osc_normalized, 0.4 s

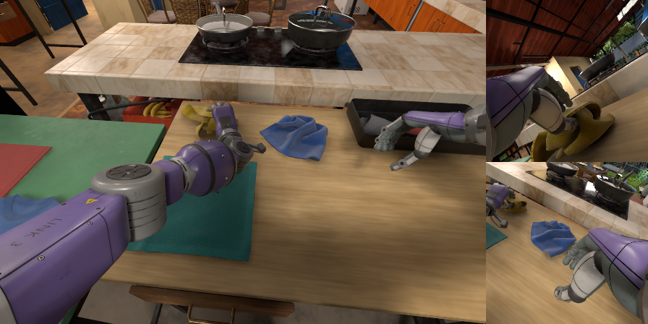R 480 -312 972, -3 30 -95, 99 11 0, 41, tips 15 19 124, 21 75 125, 4 75 125, -13 75 121. L 756 67 861, 76 23 -61, -58 -18 -79, 20, tips 15 -30 125, 21 -66 125, 4 -65 125, -13 -65 122. Base. Head 0 49. Camera 166 0 1306, 66 0 -75, 0 -100 0

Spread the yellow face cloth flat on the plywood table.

[0.000, 0.000, 0.000, 0.000, 0.000, 0.000, 0.15, 0.000, 0.000, 0.000, 0.000, 0.000, 0.000, 0.000, 0.000, 0.000, 0.000, 0.000, 0.000, 0.006, 0.004, 0.018, 0.000, 0.000, 0.000, 0.88, 0.001, -0.040, 0.000, 0.000, 0.040, 0.001, 0.000, 0.044, 0.000, 0.000, 0.044, 0.000, 0.000, 0.000, 0.000, 0.000, 0.000]
